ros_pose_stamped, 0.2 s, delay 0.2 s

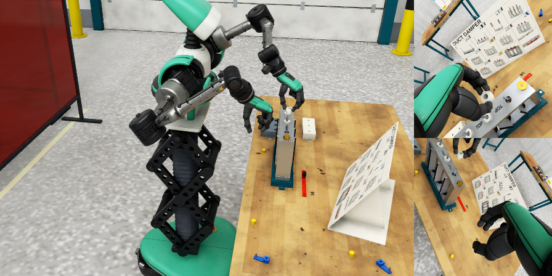R 313 -429 352, -2 -1 -100, 82 57 -2, 29, tips 16 25 124, 24 69 125, 7 69 125, -10 40 66, -21 39 59. L 425 -144 308, -1 1 -100, -98 20 1, 19, tips 15 -28 124, 24 -62 125, 7 -62 125, -10 -43 56, -22 -41 51. Base. Camera 374 -1695 1012, -15 86 -49, 98 18 0
right_pose: {position: {x: 0.3134, y: -0.4290, z: 0.3520}, orientation: {x: -0.463, y: -0.886, z: 0.008, w: 0.005}}
right_gripper: {position: 0.0293}
right_thumb: {thumb_x: 0.0157, thumb_y: 0.0245, thumb_z: 0.1239}
right_index: {index_x: 0.0235, index_y: 0.0688, index_z: 0.1251}
right_middle: {middle_x: 0.0066, middle_y: 0.0689, middle_z: 0.1253}
right_ring: {ring_x: -0.0101, ring_y: 0.0405, ring_z: 0.0660}
right_little: {little_x: -0.0214, little_y: 0.0393, little_z: 0.0594}
left_pose: {position: {x: 0.4251, y: -0.1444, z: 0.3081}, orientation: {x: 0.632, y: -0.775, z: -0.005, w: 0.002}}
left_gripper: {position: 0.0190}
left_thumb: {thumb_x: 0.0152, thumb_y: -0.0282, thumb_z: 0.1241}
left_index: {index_x: 0.0238, index_y: -0.0621, index_z: 0.1252}
left_middle: {middle_x: 0.0065, middle_y: -0.0622, middle_z: 0.1248}
left_ring: {ring_x: -0.0103, ring_y: -0.0429, ring_z: 0.0557}
left_little: {little_x: -0.0219, little_y: -0.0414, little_z: 0.0507}
base: {forward: 0.0000, left: 0.0000, turn_left: 0.000}

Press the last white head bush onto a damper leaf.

right_pose: {position: {x: 0.3134, y: -0.4278, z: 0.3526}, orientation: {x: -0.463, y: -0.886, z: 0.008, w: 0.005}}
right_gripper: {position: 0.0294}
right_thumb: {thumb_x: 0.0156, thumb_y: 0.0245, thumb_z: 0.1239}
right_index: {index_x: 0.0231, index_y: 0.0686, index_z: 0.1249}
right_ring: {ring_x: -0.0102, ring_y: 0.0404, ring_z: 0.0652}
right_little: {little_x: -0.0212, little_y: 0.0394, little_z: 0.0594}
left_pose: {position: {x: 0.4274, y: -0.1594, z: 0.2920}, orientation: {x: 0.647, y: -0.762, z: -0.004, w: 0.001}}
left_gripper: {position: 0.0045}
left_thumb: {thumb_x: 0.0169, thumb_y: -0.0390, thumb_z: 0.1212}
left_index: {index_x: 0.0229, index_y: -0.0555, index_z: 0.1236}
left_middle: {middle_x: 0.0063, middle_y: -0.0574, middle_z: 0.1229}
left_ring: {ring_x: -0.0105, ring_y: -0.0432, ring_z: 0.0556}
left_little: {little_x: -0.0212, little_y: -0.0406, little_z: 0.0514}
